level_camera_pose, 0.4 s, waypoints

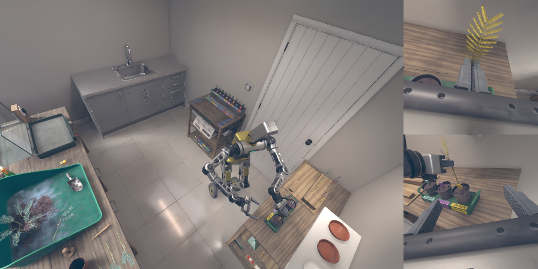R 567 1288 448, 91 26 -33, -35 0 -94, 110. L 822 1313 433, 54 43 -72, -80 0 -60, 3. Base. Camera 1475, 8 73 68, 99 -11 0
R642822362591526467465500406110 L705828358554543428420500440003 B500500500

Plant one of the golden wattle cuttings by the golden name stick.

L705838358554544428420501440006
